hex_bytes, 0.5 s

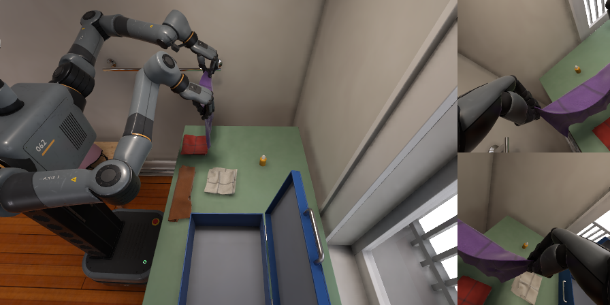R -100 520 649, -1 99 12, 100 1 -7, 0, tips 15 39 125, 24 50 125, 6 51 126, -13 48 121. L -93 498 872, 1 100 7, -100 1 3, 0, tips 15 -39 124, 24 -49 124, 6 -47 124, -13 -48 121. Base. Camera 825, -2 76 65, 100 2 0

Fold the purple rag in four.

80C7E67C58127A8795FFF8008008008008008008008008008008008007DE827879802822814FFF800800800800800800800800800800800800800800800
